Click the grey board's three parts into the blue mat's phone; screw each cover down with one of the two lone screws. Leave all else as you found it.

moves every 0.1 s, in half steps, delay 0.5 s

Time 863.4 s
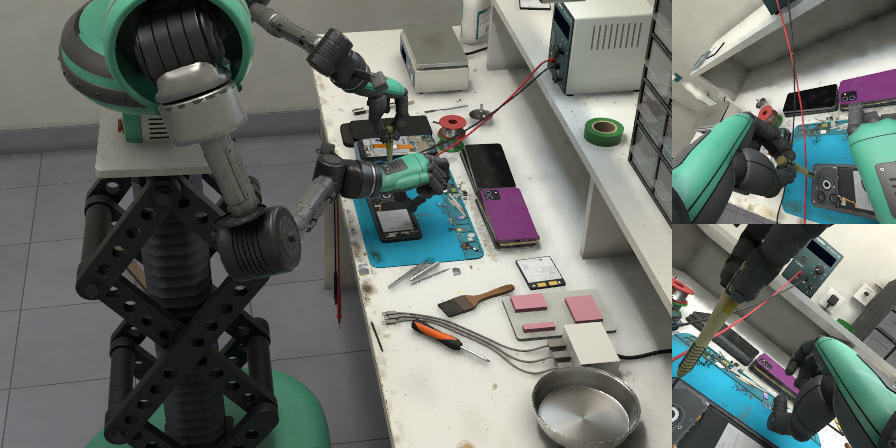C536 R541771649558579520575438526016t517525606i517568607m506544574r490541566l479539560e473726552 L522751668506600499423504437005t515464624i523445625m506442625r490457556l478458551e454711725

hold
hold
hold
hold
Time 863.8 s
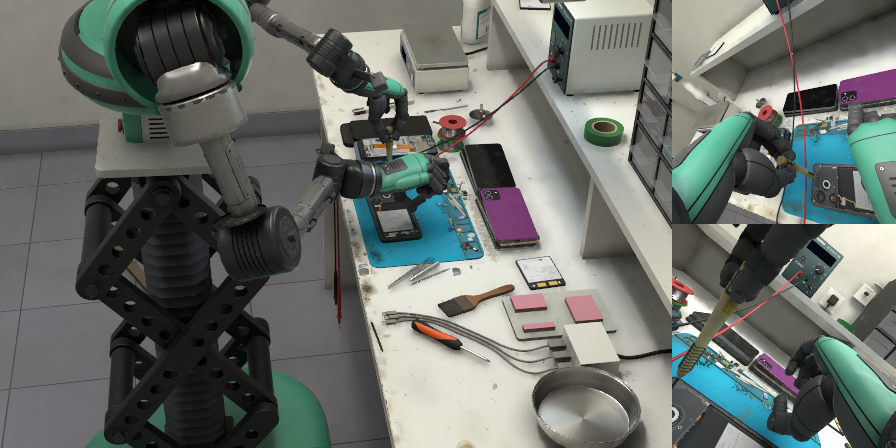C536 R541771649558579520575438526016t517525606i517568607m506544574r490541566l479539560e473726552 L522751668507600499423504437005t515464624i523445625m506443625r490457556l478458551e454711725

hold
hold
hold
hold
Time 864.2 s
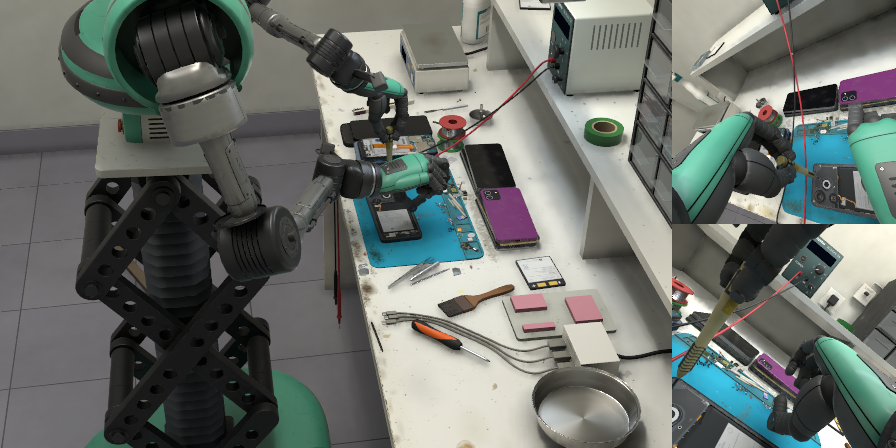C536 R541771649558579520575438526016t517525606i517568607m506544574r490541566l479539560e473726552 L522751668506600499423504437005t515464624i523445625m506442625r490457556l478458551e454711725

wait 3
L500502500500504500500
L500502500500524500500
L500500500502548500500
L500500500502574498500
L500502502502592498500t502492498i499505498m500503499
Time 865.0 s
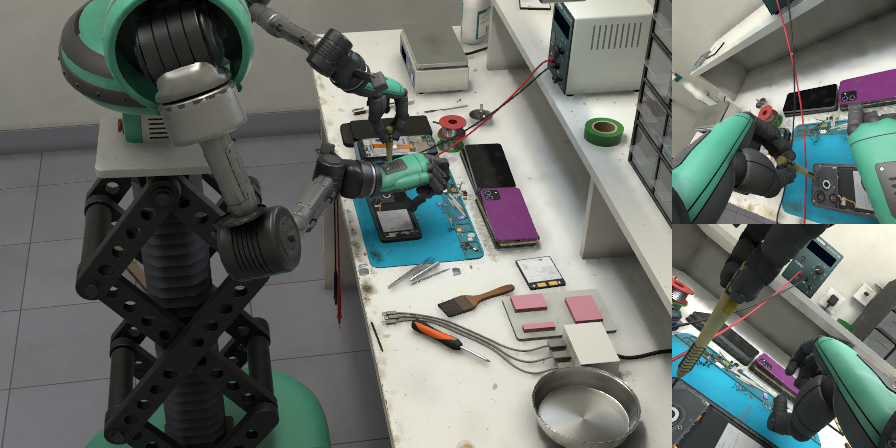C536 R541771649558579520575438526016t517525606i517568607m506544574r490541566l479539560e473726552 L522751668506600499423504437005t515464624i523445625m506442625r490457556l478458551e454711725

L498502502502598500500t502491497i499506498
L498500502502600500500
L500502502500600500500
L502502502500600500500
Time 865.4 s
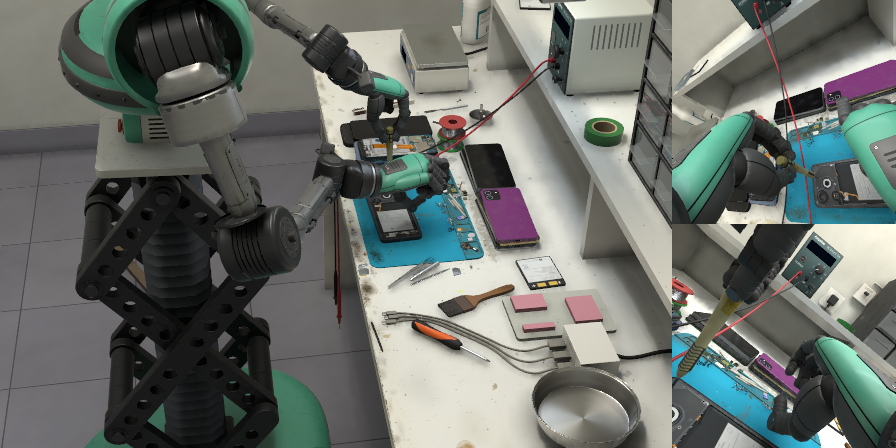C536 R541771649558579520575438526016t517525606i517568607m506544574r490541566l479539560e473726552 L523751668506600498407505465005t515464624i523445625m506443625r490457556l478458551e451704733

L504500504498596500500
L504500504496590502500
L506502502500596500500
L506504500502604498500
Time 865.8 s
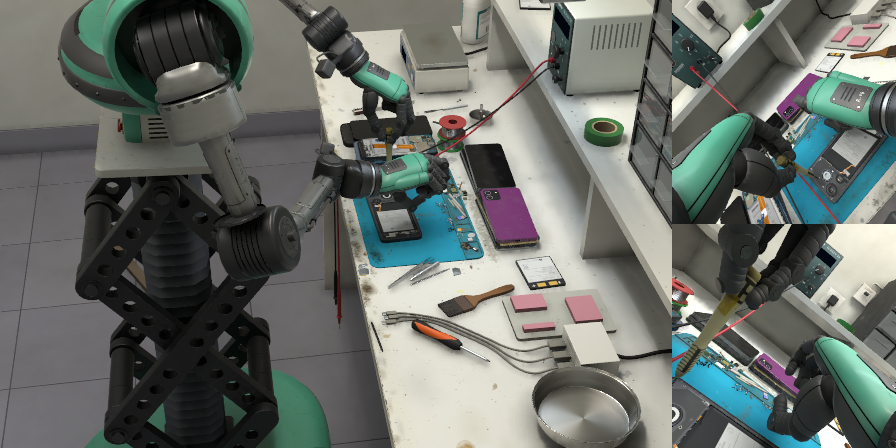C536 R541771649558579520575438526016t517525606i517568607m506544574r490541566l479539560e473726552 L522751668504600496407505537005t515463624i524445625m506442625r490457556l478458551e446686745

L504502498500606498500
L502502496500602500500
L504504496500600502500
L504504498502600502500
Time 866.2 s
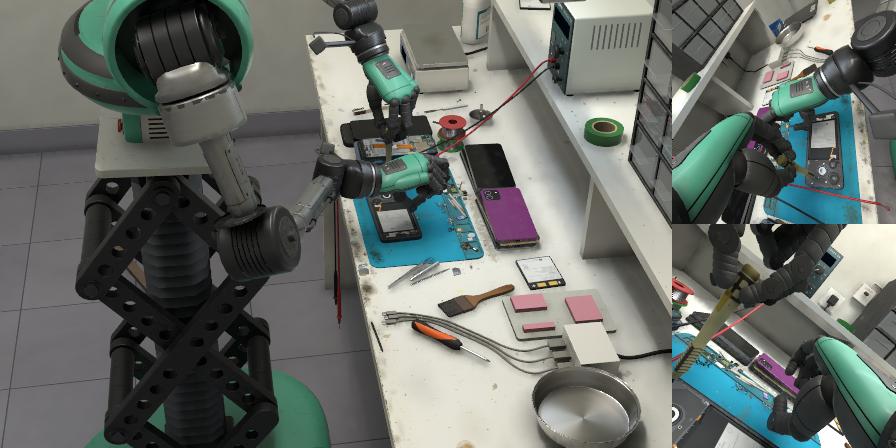C536 R541771649558579520575438526016t517525606i517568607m506544574r490541566l479539560e473726552 L522751668500600495452505588005t515463624i524445625m506443625r490457556l478458551e452681746

L502504498502600502500
L502504498502600502500
L502504496502602502500
L502502496504602500500t500492498
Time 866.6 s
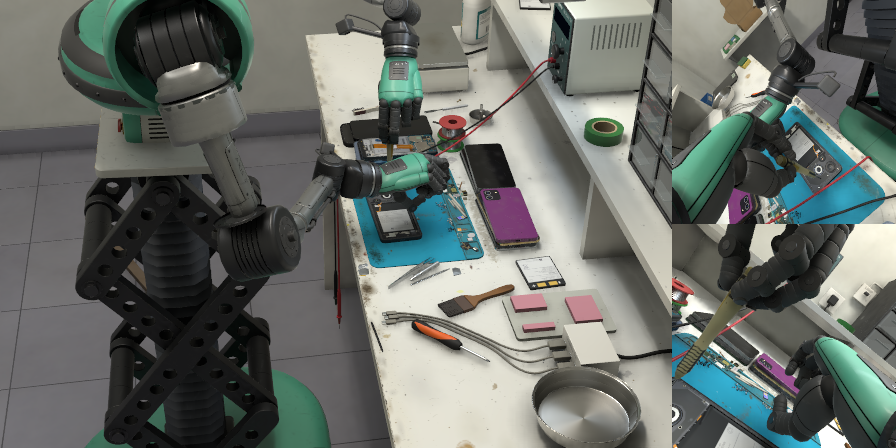C536 R541771649558579520575438526016t517525606i517568607m506544574r490541566l479539560e473726552 L523751668498600495525505597005t515463624i524445625m506443625r490457556l478458551e466687738

L502502498504600500500
L500504498502600502500
L500502498502600502500
L500502498502596500500
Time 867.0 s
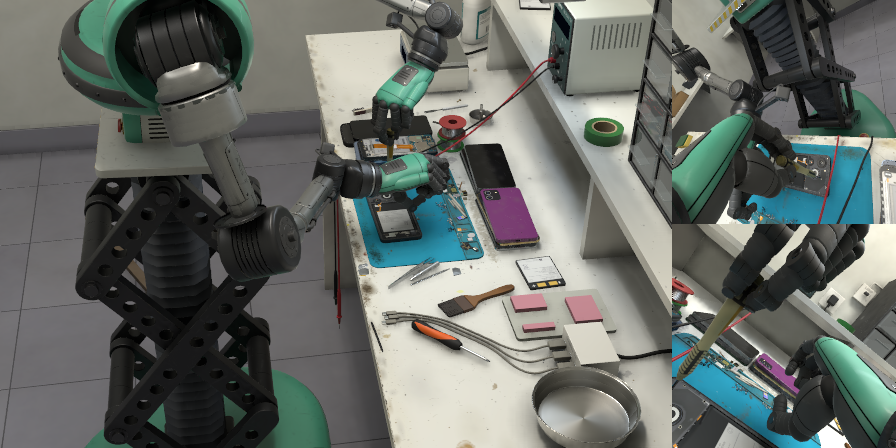C536 R541771649558579520575438526016t517525606i517568607m506544574r490541566l479539560e473726552 L523752667496600498584505554005t516463624i524445625m506443625r490457556l478458551e482690725

L500502498502580500500
L500500498502558500500
L500502498502532500500
hold
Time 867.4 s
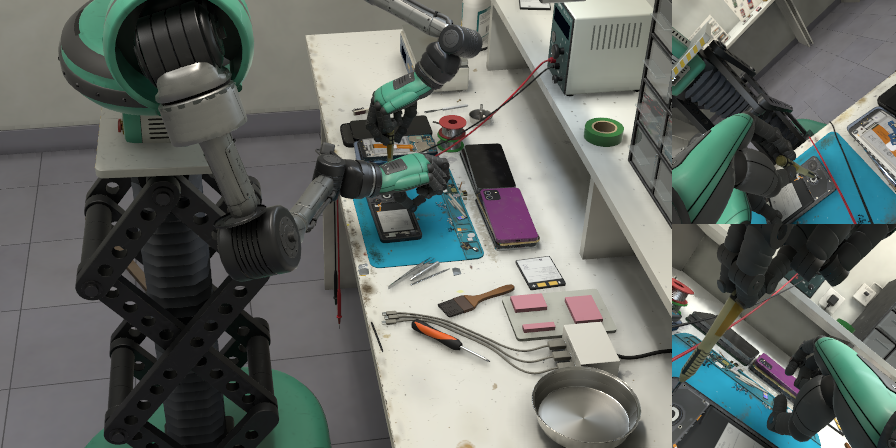C536 R541771649558579520575438526016t517525606i517568607m506544574r490541566l479539560e473726552 L523752667496600502599505484005t515464624i524445625m506443625r490457556l478458551e492689714

hold
L500498500
L500494500
L500492502500496500500t501493498i499505498e508480502
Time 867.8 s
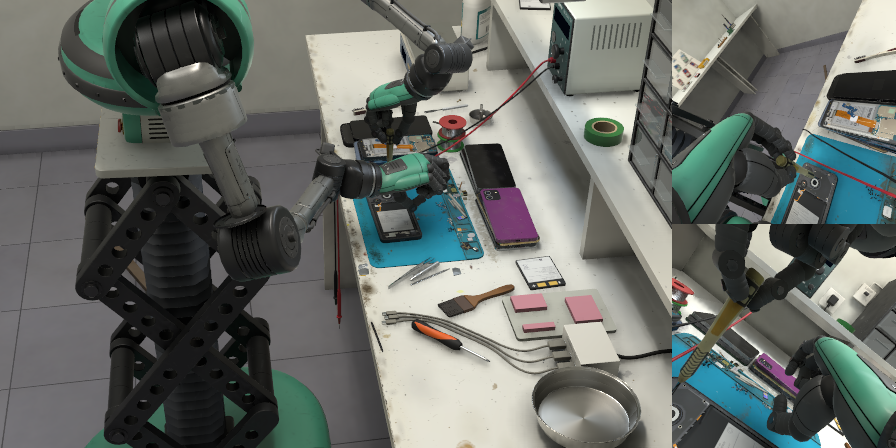C536 R541771649558579520575438526016t517525606i517568607m506544574r490541566l479539560e473726552 L523752667497600504583504444005t515464624i524445625m506443625r490457556l478458551e495687711

L502492502500476500500t501494498i499504498m500502499e510468506
L502496502500450500500e509460512
L500498504500424500500e499466524
L498498504500404500500
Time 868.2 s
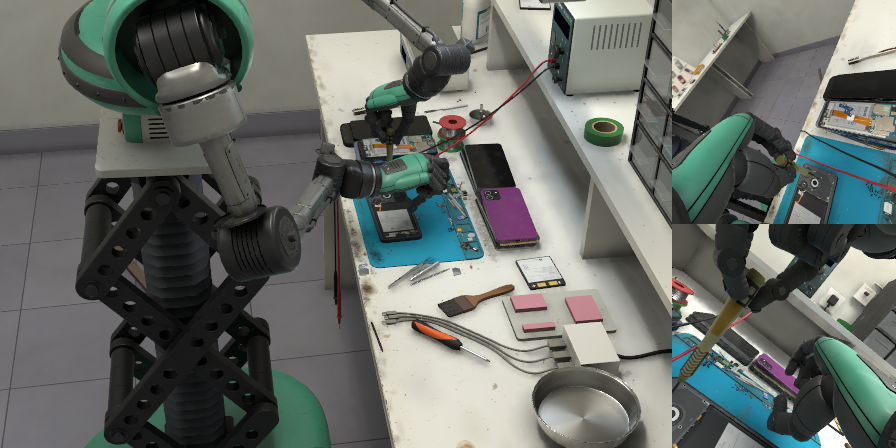C536 R541771649558579520575438526016t517525606i517568607m506544574r490541566l479539560e473726552 L523751667497600504582505443005t515464624i524445625m506443625r490457556l478458551e495686711

L498498506498394500500t501492498e464500552
L498498506498392500500t501491498i499505499m500503499
L498496504498392500500i499505498
L496498502498392500500i498506498m500504499
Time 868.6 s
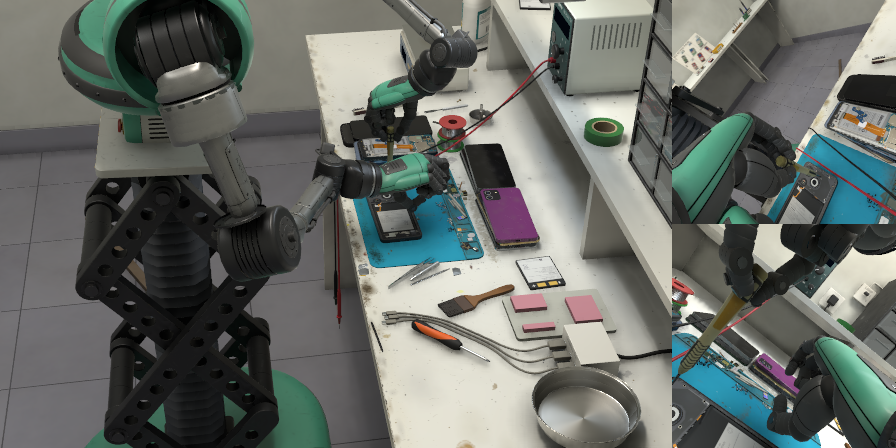C536 R541771649558579520575438526016t517525606i517568607m506544574r490541566l479539560e473726552 L523750667496600503596505474005t515464624i524445625m506442625r490457556l478458551e497679714

L496500502500390500500
L494500502500390500500t501492497
L494498502498392500500t501493497i499505498m500503498
L496498500498394498500t501494498m500503499e416476552
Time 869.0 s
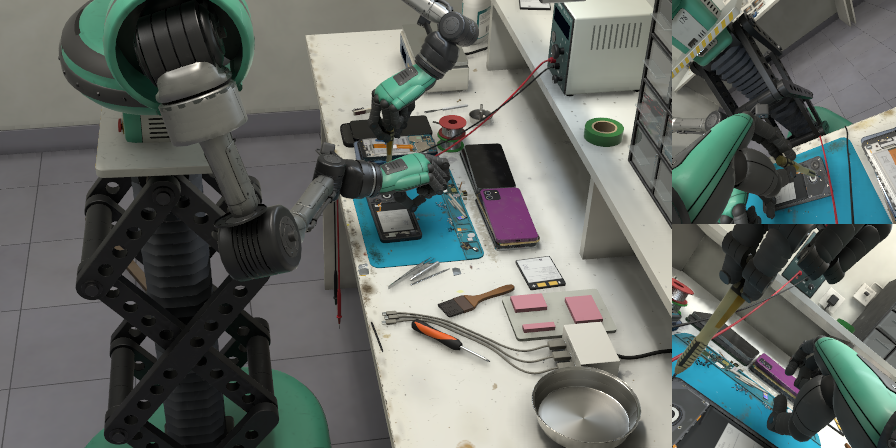C536 R541771649558579520575438526016t517525606i517568607m506544574r490541566l479539560e473726552 L523750668495600500586505550005t515463624i524445625m506442625r490457556l478458551e487680726

L498498498498400498500t501493498
L498500496500408498500t501491498m500503499
L496500496500418498500i499505498
L496498496498426498500
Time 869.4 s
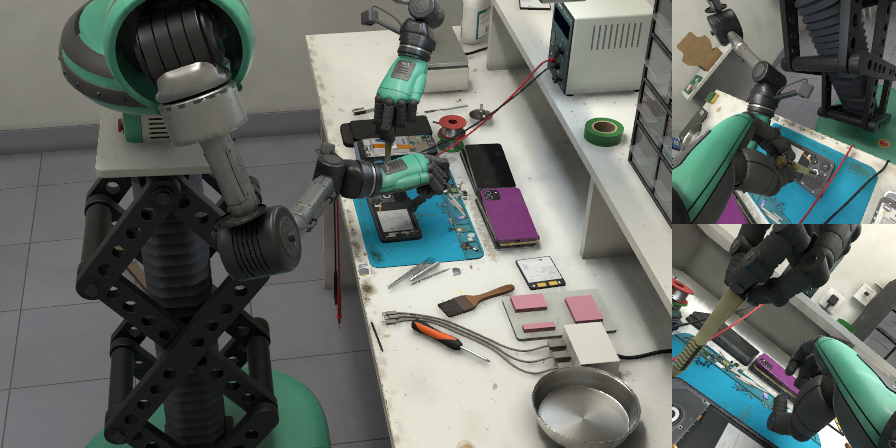C536 R541771649558579520575438526016t517525606i517568607m506544574r490541566l479539560e473726552 L522750668496600496524505597005t515464624i523445625m506442625r490457556l478458551e469679740

L498498494498430498500e464512506
L498500494500428500500e466532500
L500500496500424500500t501493498e470546493
L502500496500420498500t501494498i499504499e479558485
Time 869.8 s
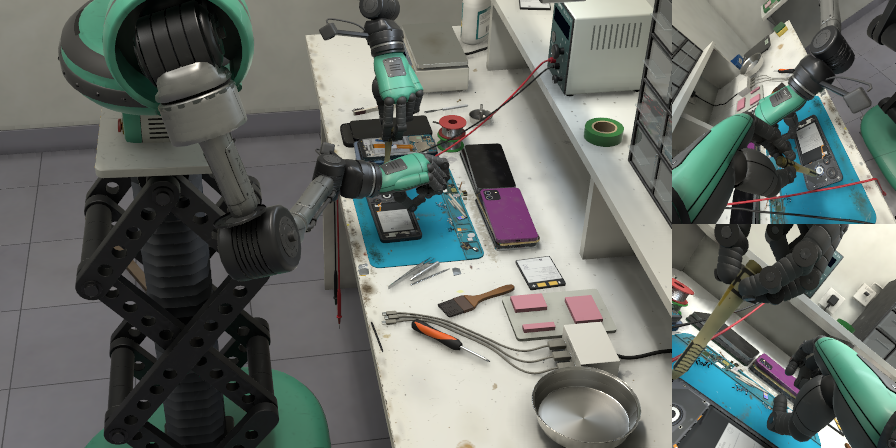C536 R541771649558579520575438526016t517525606i517568607m506544574r490541566l479539560e473726552 L522750668499600495457504590005t515464624i523445625m506442625r490457556l478458551e457674746

L504500496500410498500m500502499
L506500496500400498500
L508500498502392498500t501494498
L506500498502390498500
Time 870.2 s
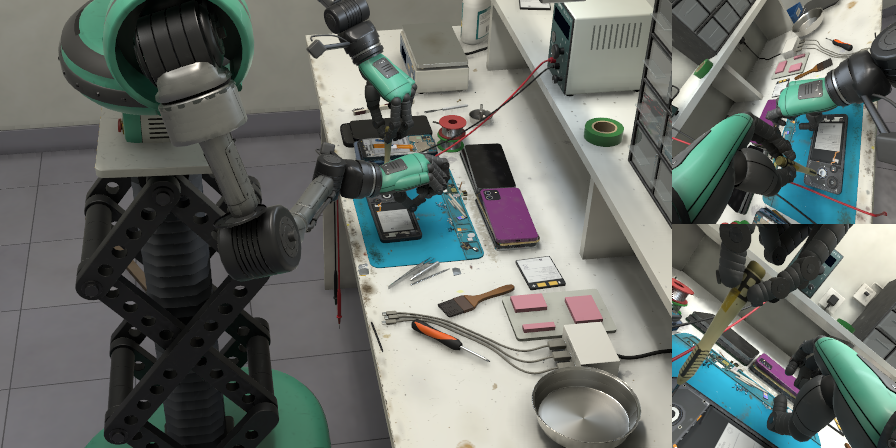C536 R541771649558579520575438526016t517525606i517568607m506544574r490541566l479539560e473726552 L522750667501600495417504556005t515464624i523445625m506442625r490457556l478458551e450679747

L502502498502404500500
L500502498502426500500t501493498i499505498m500503498
L500502498502454502500
L500502498502480502500t502492498
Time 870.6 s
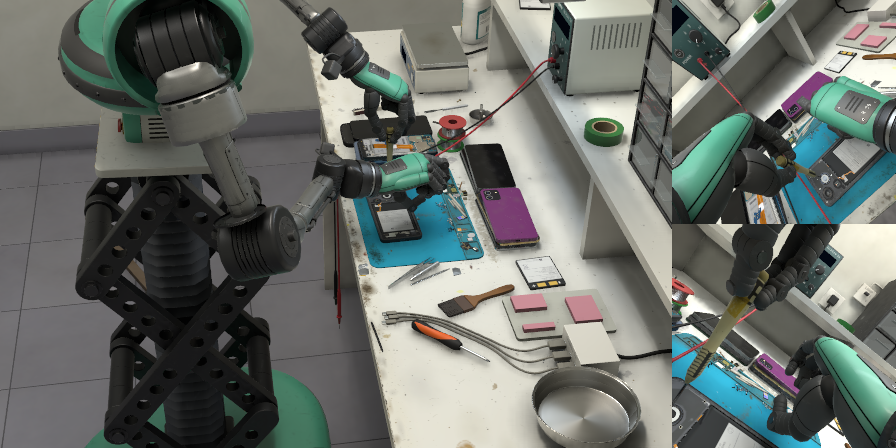C536 R541771649558579520575438526016t517525606i517568607m506544574r490541566l479539560e473726552 L523750666505600497401505488005t515464624i523444625m506442625r490457556l478458551e451696738

L500500500t501494498i499504498m501502499
hold
Lt501495499i499503499m500502500
Lt501496499m500501500
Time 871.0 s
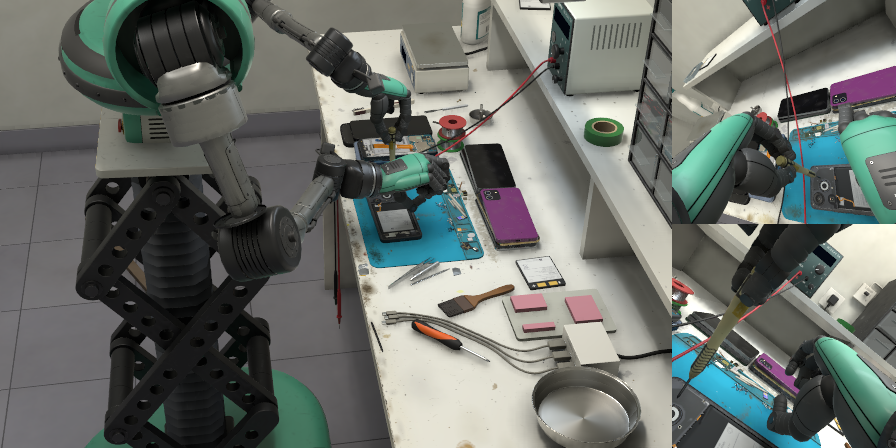C536 R541771649558579520575438526016t517525606i517568607m506544574r490541566l479539560e473726552 L523751666506600500422505438005t515464624i523445625m506442625r490457556l478458551e457711724

Li500502499r499500501l500500501
L500498500t501497499i500502499r500501502l501501502
Lr500501503
Ll501501502
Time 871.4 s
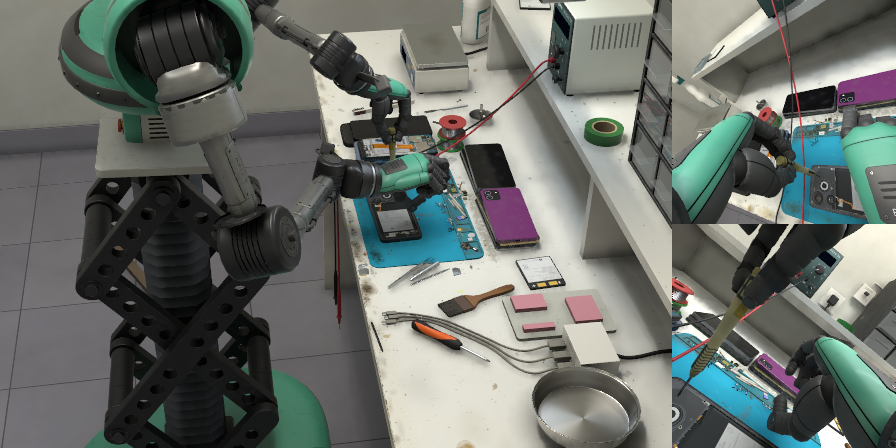C536 R541771649558579520575438526016t517525606i517568607m506544574r490541566l479539560e473726552 L524751666506600501423505436006t515464624i523445625m506442625r490457556l478458551e458711723

hold
Lr500500501l500500501
hold
hold
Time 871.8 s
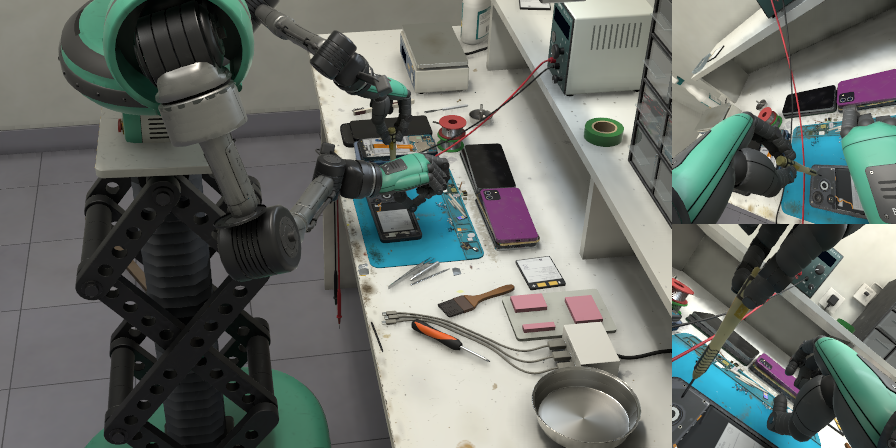C536 R541771649558579520575438526016t517525606i517568607m506544574r490541566l479539560e473726552 L524751666506600501423505437006t515464624i524444625m506442625r490458559l479459553e458711723

L498500502504500504500
L496502506508500508500
L498502506506500508500
L500500502
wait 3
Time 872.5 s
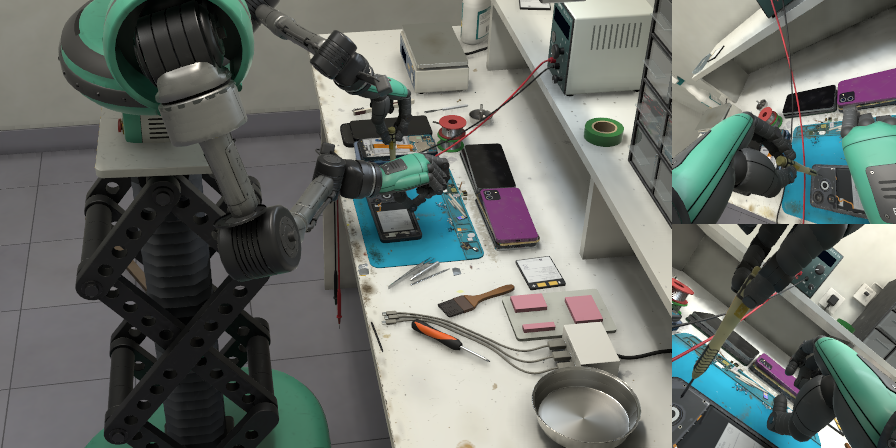C536 R541771649558579520575438526016t517525606i517568607m506544574r490541566l479539560e473726552 L523751666503600503423505437006t515464624i524444625m506442625r490458560l479460554e459711722

hold
L502500500
hold
hold
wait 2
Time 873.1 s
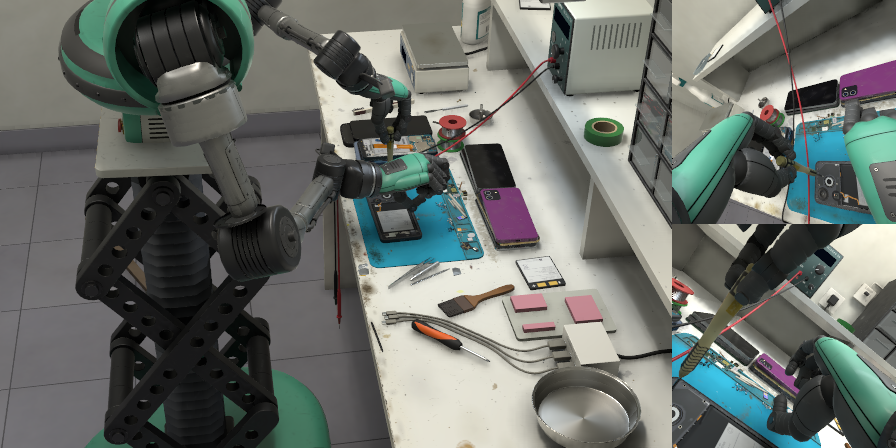C536 R541771649558579520575438526016t517525606i517568607m506544574r490541566l479539560e473726552 L523751667501600505423504437006t515464624i524444625m506442625r490458560l479460554e459711722

hold
hold
L498498502
hold
L500500502
hold
L500500500
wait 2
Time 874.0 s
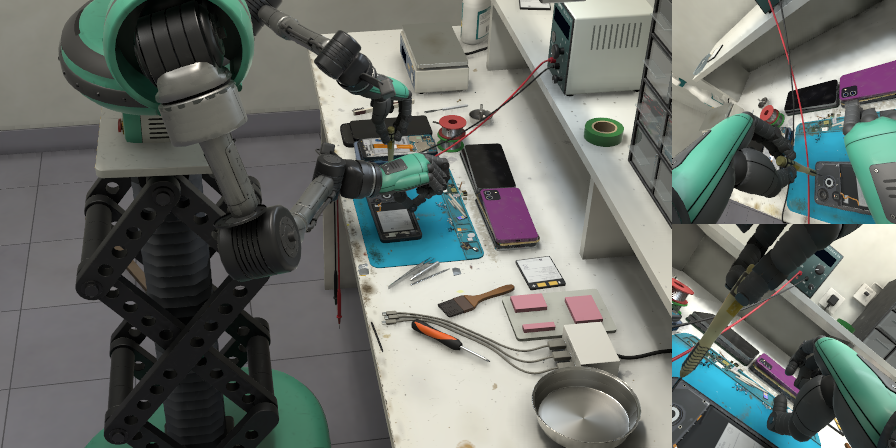C536 R541771649558579520575438526016t517525606i517568607m506544574r490541566l479539560e473726552 L523751667501600505423504437006t515464624i524444625m506442625r490458560l479460554e459711722

hold
L500500498
hold
hold
L500498500
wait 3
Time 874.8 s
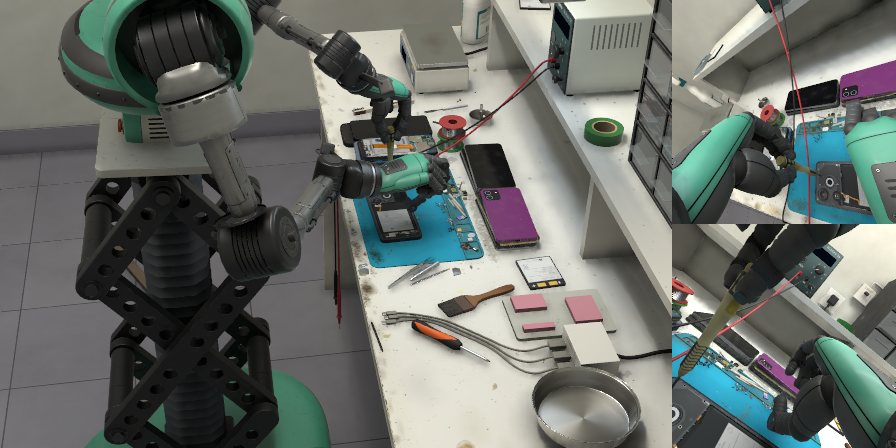C536 R541771649558579520575438526016t517525606i517568607m506544574r490541566l479539560e473726552 L523751667501600505423504437006t515464624i524444625m506442625r490458560l479460554e459711722

L500500500
L500502500
hold
L500502500
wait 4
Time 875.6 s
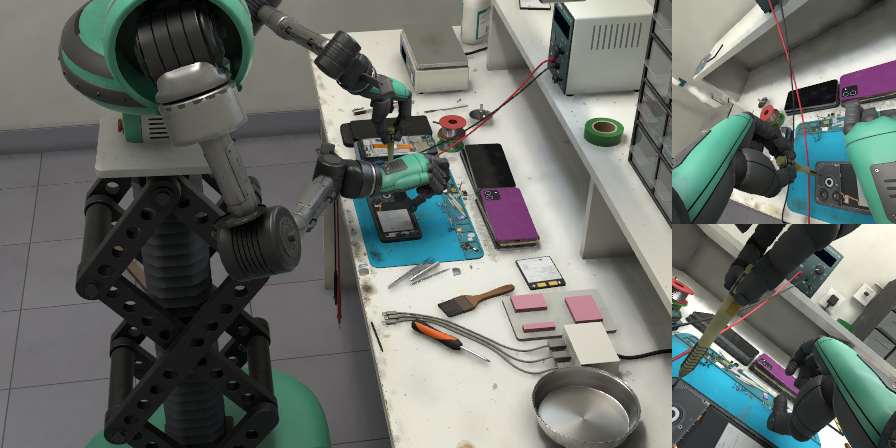C536 R541771649558579520575438526016t517525606i517568607m506544574r490541566l479539560e473726552 L523751667501600505423504437006t515464624i524444625m506442625r490458560l479460554e459712722

hold
hold
hold
hold
L498500500502522500500e497480524
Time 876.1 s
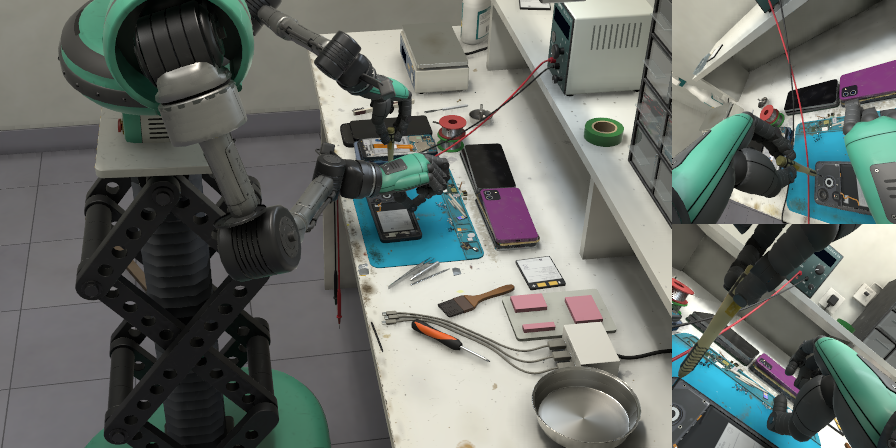C536 R541771649558579520575438526016t517525606i517568607m506544574r490541566l479539560e473726552 L523751667501600505423504437006t515464624i524444625m506442625r490458560l479460554e459712722

L498500500502548500500
L500502502500572500500
L500502502500590500500
L498500502500598500500
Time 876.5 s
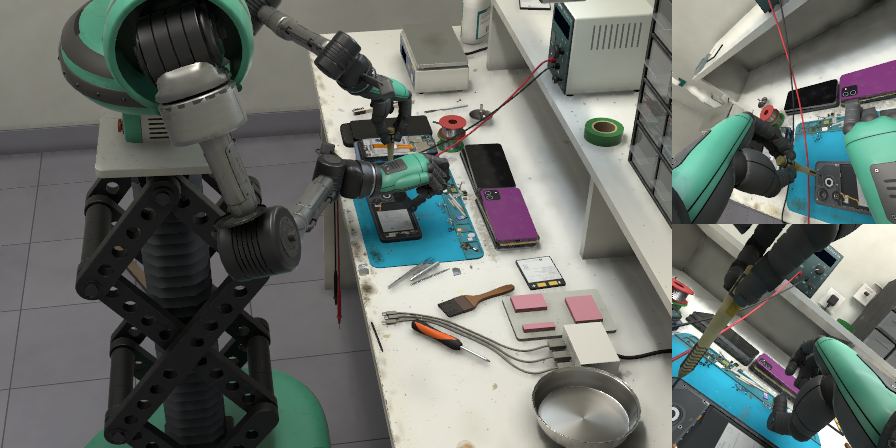C536 R541771649558579520575438526016t517525606i517568607m506544574r490541566l479539560e473726552 L523751667501600505423504437006t515464624i524444625m506442625r490458560l479460554e459712722

L496502500500600502500
L498502502500600502500
L500502502498598502500t502497499i499501500m500502499
L500502504498588502500e507440522
